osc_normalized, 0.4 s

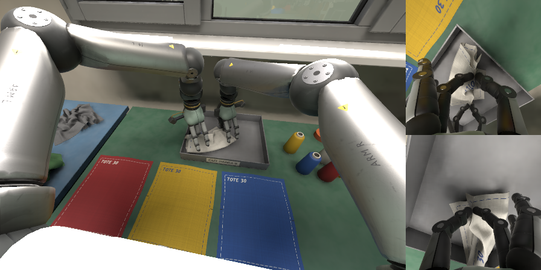R 654 -3 849, 0 0 -100, -79 -62 0, 0, tips 0 -11 145, 23 77 145, 0 6 147, -23 77 145. L 557 123 893, 0 0 -100, 78 62 0, 0, tips 0 12 144, 23 -85 143, 0 -6 144, -23 -78 145. Base. Camera 133 14 1373, 65 11 -75, 16 -99 0

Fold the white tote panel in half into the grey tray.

[0.039, 0.065, -0.054, 0.000, 0.000, 0.000, 1.00, 0.000, 0.000, 0.000, 0.000, 0.000, 0.000, 0.000, 0.000, 0.000, 0.000, 0.000, 0.000, 0.035, 0.034, -0.036, 0.000, 0.000, 0.000, 1.00, 0.000, 0.000, 0.000, 0.000, 0.000, 0.000, 0.000, 0.000, 0.000, 0.000, 0.000, 0.000, 0.000, 0.000, 0.000]
